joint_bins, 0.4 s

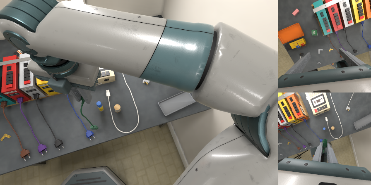R joints 140 35 -114 112 130 -84 84, 476 -157 310, 0 1 -100, -29 -96 0, 18. L joints 112 55 -86 112 -70 105 -119, 513 305 251, 0 0 -100, 0 -100 0, 128. Torso joints 575. Camera 288 -272 729, 42 -11 -90, -10 -99 8

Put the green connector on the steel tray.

139 148 109 117 123 116 152 0 128 128 128 128 128 128 128 255 128
